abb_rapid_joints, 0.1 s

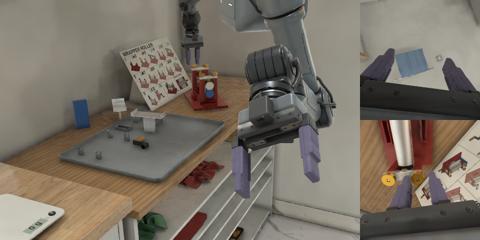R joints 85 104 -125 60 -54 20 130, 92 -811 1028, 1 0 -100, 98 21 1, 34. L joints -20 0 66 134 0 -70 -10, 161 702 1208, 19 82 -54, -77 47 44, 94. Torso joints 625. Base. Camera 331 1212 1499, -8 -93 -35, -99 10 -4
T_ROB_R: MoveAbsJ [84.7,104.4,-125.3,60.3,-53.6,20.3,129.9], vmax, fine, tool0;
T_ROB_R: g_MoveTo 34.2;
T_ROB_L: MoveAbsJ [-19.7,-0.2,66.3,134.1,-0.2,-70.1,-9.8], vmax, fine, tool0;
T_ROB_L: g_MoveTo 94.0;
Set_torso [625.1];
Set_base [0.0,0.0,0.0];

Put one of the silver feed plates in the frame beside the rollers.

T_ROB_R: MoveAbsJ [83.2,106.4,-119.2,66.4,-56.9,15.7,127.4], vmax, fine, tool0;
T_ROB_L: MoveAbsJ [-19.7,-0.1,66.3,134.0,-0.2,-70.2,-9.8], vmax, fine, tool0;
Set_base [0.1,0.0,0.0];
